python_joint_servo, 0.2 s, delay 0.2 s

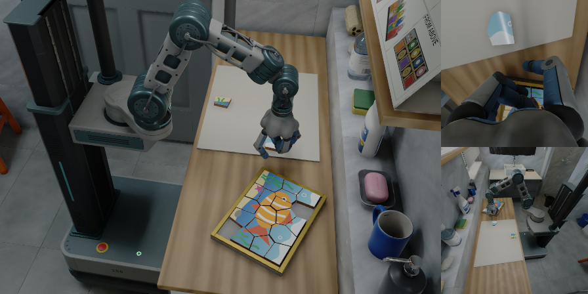R joints 41 -45 20 108 0 52 60, 558 -90 71, 1 -1 -100, 54 -84 1, 0, tips 0 22 127, 35 0 158, 0 -18 94, -35 0 158. Torso joints 513. Base. Camera 536 -1071 1047, -11 70 -71, 99 17 2
arm.servo_j([0.722, -0.781, 0.349, 1.878, 0.009, 0.909, 1.055])
arm.gripper.move(0.000)
arm.move_thumb(0.000, 0.022, 0.127)
arm.move_index(0.035, 0.000, 0.158)
arm.move_middle(0.000, -0.018, 0.094)
arm.move_ring(-0.035, 0.000, 0.158)
torso.move(0.513)
base.move(0.000, 0.000, 0.000)

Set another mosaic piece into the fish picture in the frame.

arm.servo_j([0.563, -0.764, 0.299, 1.968, -0.006, 0.871, 1.713])
arm.move_thumb(0.000, 0.028, 0.121)
arm.move_middle(0.000, -0.023, 0.093)
